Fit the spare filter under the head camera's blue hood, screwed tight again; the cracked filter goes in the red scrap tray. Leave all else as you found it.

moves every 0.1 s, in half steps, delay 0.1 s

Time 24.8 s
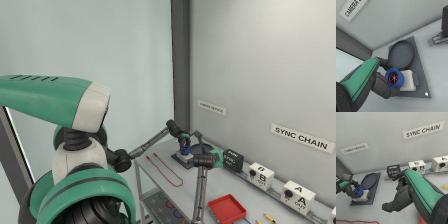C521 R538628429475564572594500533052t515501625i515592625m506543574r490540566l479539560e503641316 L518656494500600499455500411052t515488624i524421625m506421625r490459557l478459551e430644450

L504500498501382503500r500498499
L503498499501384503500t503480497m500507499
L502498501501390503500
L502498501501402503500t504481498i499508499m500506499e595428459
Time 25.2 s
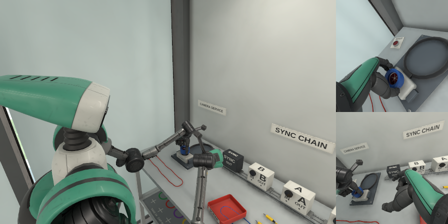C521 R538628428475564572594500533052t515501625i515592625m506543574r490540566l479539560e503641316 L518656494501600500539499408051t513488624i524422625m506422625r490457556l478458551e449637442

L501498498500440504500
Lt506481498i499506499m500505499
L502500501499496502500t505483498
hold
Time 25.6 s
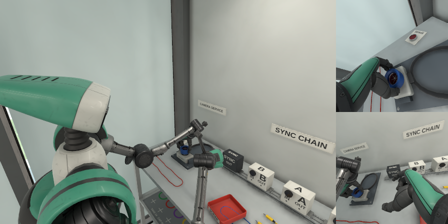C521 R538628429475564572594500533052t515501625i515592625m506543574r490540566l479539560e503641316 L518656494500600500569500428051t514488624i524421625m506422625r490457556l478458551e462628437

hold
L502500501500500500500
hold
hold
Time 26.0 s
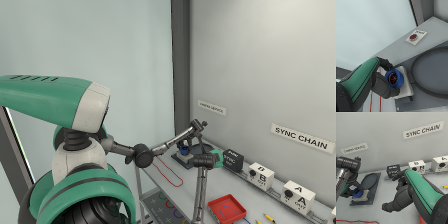C521 R538628428475564572594500533052t515501625i515592625m506543574r490540566l479539560e503641316 L518656494501600500570500428051t514488624i524421625m505422625r490457556l478458551e462628437

hold
L502500501499504502500t504485498i499506499m501505499
L502498501499512502500t502494500i500503500m500502500
L503498502499546502500t500501500i500499500m500499500e466534510
L503498502499584502500i500499500
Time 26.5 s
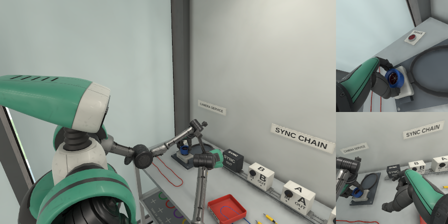C521 R538628429475564572594500533052t515501625i515592625m506543574r490540566l479539560e503641316 L518656494500600500564500424053t514489624i524421625m505421625r490457556l478458551e461628437

L500500500499604502500t500501500i500498500m500498500
L498498499499608502500t499501500i500497500m500498500e415556526
L501498498500608500500t499502500i500496500m500496500e410536549
L502498497500608500500t499502500m500497500
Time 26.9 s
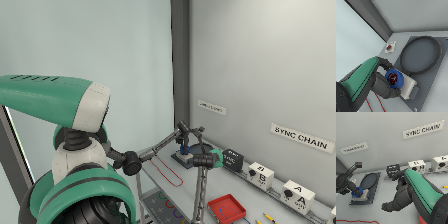C521 R538628429475564572594500533052t515501625i515592625m506543574r490540566l479539560e503641316 L519656494500600500496500400058t515492624i524418625m505419625r490457556l478458551e446641441

L501500498499608502500
L501500498497608501500t500499500m500499500r500502504l500501503
L501498498498608499500m501499500r500501504
L501498498498608499500t501498500r500502507l501502506
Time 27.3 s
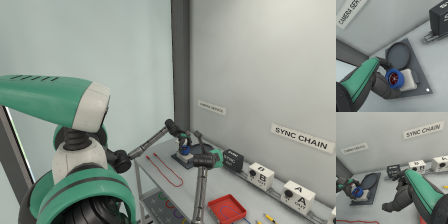C521 R538628429475564572594500533052t515501625i515592625m506543574r490540566l479539560e503641316 L519656494499600500426500432062t514493624i524416625m505416625r490458558l478459553e430644450

L500500500500606500500
L500500500498606499500r500501505l500500503
L502498501498608499500r500500502l500500502
L503498499498608499500r500500502
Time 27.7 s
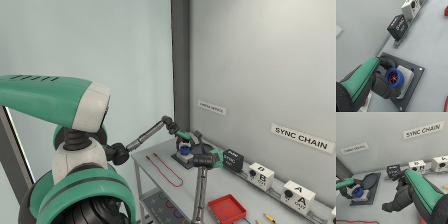C521 R538628429475564572594500533052t515501625i515592625m506543574r490540566l479539560e503641316 L519656494499600501400499504061t515491624i524416625m506416625r490460565l478460558e425639459

L500498500498608499500
L500498500498604499500l500500501
L502496501498594499500
L503498499498586499500
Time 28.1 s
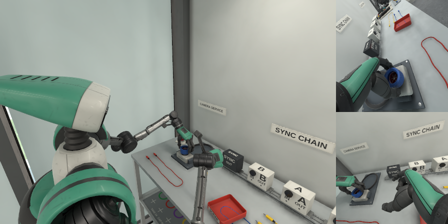C521 R538628429475564572594500533052t515501625i515592625m506543574r490540566l479539560e503641316 L519656495500600501431499573061t515491624i524416625m506416625r490460566l478461559e436625467

L501498498498568499500
L500496500500534500500
L497498501
hold
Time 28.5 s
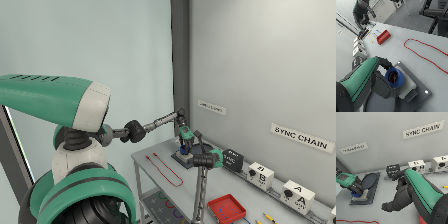C521 R538628429475564572594500533052t515501625i515592625m506543574r490540566l479539560e503641316 L519656494500600500464500593061t515491624i524416625m506416625r490460566l478461559e450610467

hold
Lt500495500i500506500m500505500
L501502498500498500500
L501502498500496500500t500495500i500500501m500505500
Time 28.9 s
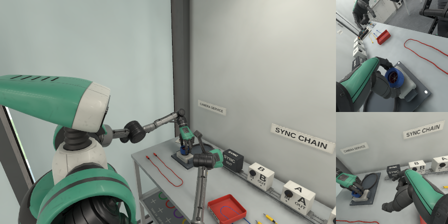C521 R538628429475564572594500533052t515501625i515592625m506543574r490540566l479539560e503641316 L519656494500600500464500593056t515489625i524417625m506418625r490460566l478461559e449610467

L499500502500490500500t500500499i500501500m500501500
L499500502500462500500t501486499i499507500m500506499r500500499l501500499
L498500499500430500500t502472495i499515498m499513497r500500497l501500497
L497500498500410500500t503464491i498518497m499517495
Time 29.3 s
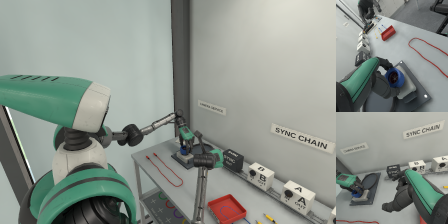C521 R538628429475564572594500533052t515501625i515592625m506543574r490540566l479539560e503641316 L519656494500600500446500584052t515486624i524419626m506420625r490460565l479461559e446615468

L497500498500396500500t504468493i498516498m500515496r500500497l500500497e421586480
L499500497500386500500t505471493m500515496r500500497
L499500497500382500500t505475495i499514498m500513497l500500498
L500500496500382500500t504480497i499511499m500510498r499500497l501499498e462552458
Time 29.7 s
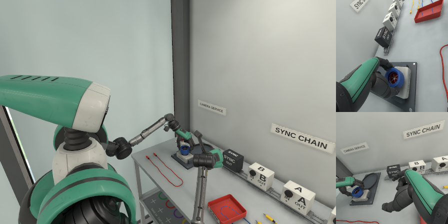C521 R538628429475564572594500533052t515501625i515592625m506543574r490540566l479539560e503641316 L519656494499600500402499521050t514485624i524420625m506421625r491460561l479460555e429633464

L500500496500382500500t504484498i499509499m501508499l501499498
L500500496502382501500t503487498i499507499m501506499r500499497l500499498
L503500495502382501500t503489499i499506499m500506499l500500498
L503500495502382501500r500499498l500499498
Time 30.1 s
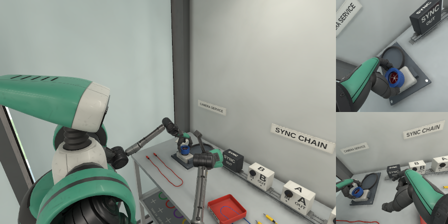C521 R537628429475564572594500533052t515501625i515592625m506543574r490540566l479539560e503641316 L518656494500600500421499439051t514486624i524420625m506421625r490459558l479459553e425642455

L503500495502382501500t504486499i499507500m500507499
L505500496502382501500t504482497i499508499m500508498r499499499l500499499
L505500496501382503500t504480497i499509499m500508498
L504500498501384503500t504481497r500499499
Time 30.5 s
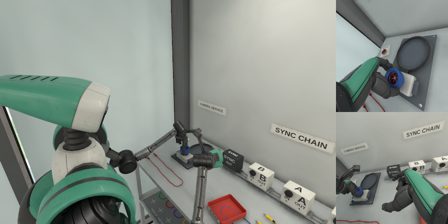C521 R537628429475564572594500533052t515501625i515592625m506543574r490540566l479539560e503641316 L518656494501600499497499400051t514487624i524420625m506421625r490458557l478458551e439642446

L504500500501390503500r500498499
L504498500501402503500e596428457
L504500498501440503500
L505500496501478503500t507481498i499507500
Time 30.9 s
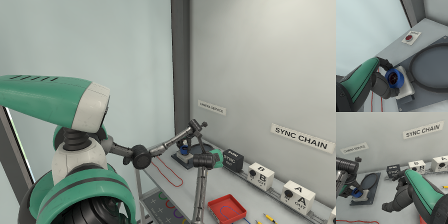C521 R538628428475564572594500533052t515501625i515592625m506543574r490540566l479539560e503641316 L518656493500600499566499425051t513487624i523420625m506421625r490457556l478458551e459630438

hold
hold
L500500500500500500500
Lt504481498i500510499
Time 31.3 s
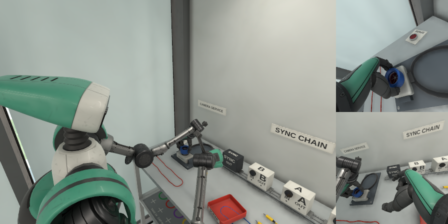C521 R537628429475564572594500533052t515501625i515592625m506543574r490540566l479539560e503641316 L518656493500600500570500428051t515486624i523420626m506421625r490457556l478458551e462627437

hold
hold
L503500502500502500500t502484498i499508499m500507499
L505500503500512500500t501493500i500503500m500503500
L504500505500548500500t501500500i500499500m500499500e466536510
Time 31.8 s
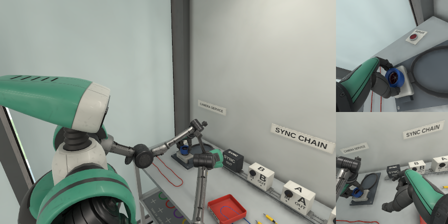C521 R538628429475564572594500533052t515501625i515592625m506543574r490540566l479539560e503641316 L518656493500600500569500428051t515487625i523420626m505421625r490457556l478458551e462628437

L502500504500584500500t501501500i500499500
L502500501499602502500t501501500i500498500m500498500
L500500500500608500500t499501500i500497500m500498500e416554527
L500498500500608500500t499502500i500496500m500497500e407540549
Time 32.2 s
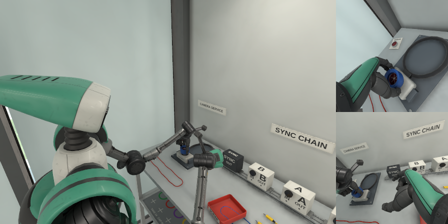C521 R538628429475564572594500533052t515501625i515592625m506543574r490540566l479539560e503641316 L519656494500600500515500401056t516490625i523418626m505419625r490457556l478458551e451638438

L499498497500608500500t499502500i500498500
L501500498500608500500
L500498500500606500500m500499500r500501502l500501501
L500498500498606499500m501499500r500502504l500502504
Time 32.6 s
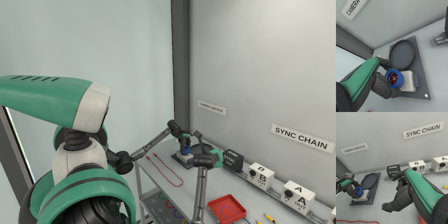C521 R538628429475564572594500533052t515501625i515592625m506543574r490540566l479539560e503641316 L519656494499600500441500420061t515492625i524415626m505417625r490457556l478458551e433645447

L500500500498606499500t500499500r500504505l501503504
L502498501499606497500r500501505l501501505
L502498501499608497500r500500504
L501498503498608499500r500499503l500500503
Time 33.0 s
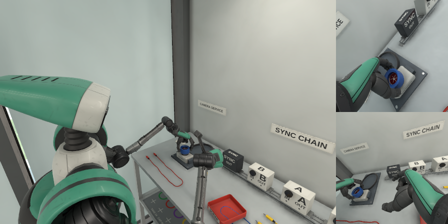C521 R538628429475564572594500533052t515501625i515592625m506543574r490540566l479539560e503641316 L519656494499600501401499485061t515491625i524415626m506416625r490460562l479461556e426641457

L501498503498606499500r500500502
L502498501498606499500r500500502l500500502
L500498500498604499500
L500498500498594499500r500501501
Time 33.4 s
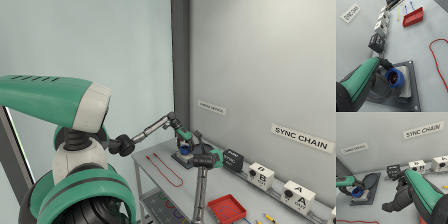C521 R538628429475564572594500533052t515501625i515592625m506543574r490540566l479539560e503641316 L519656494499600501420499560061t515491625i524415626m506416625r490459565l478461559e433630466

L502498501498586499500
L502498501498566499500
L500498500500534500500
hold
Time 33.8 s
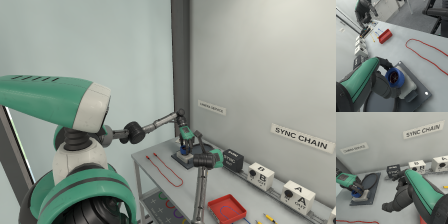C521 R538628429475564572594500533052t515501625i515592625m506543574r490540566l479539560e503641316 L519655494500600500463501593061t515491625i523415626m506416625r490460566l478461559e449612467

L497500501
hold
Lt500496500i500504500m500505500
L501500498500498500500
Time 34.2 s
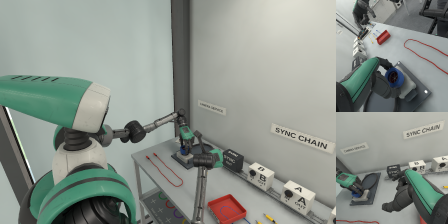C521 R538628429475564572594500533052t515501625i515592625m506543574r490540566l479539560e503641316 L519656495500600500464500593060t515491625i524415626m506416625r490460566l478461559e450610467

L499500497500496500500t500496500i500499500m500501500
L498500499500496500500t499496500m500498500
L499500502500480500500t500495499i500503499m500503499
L500500500500448500500t501481497i499511499m500511498r500499498l501500498
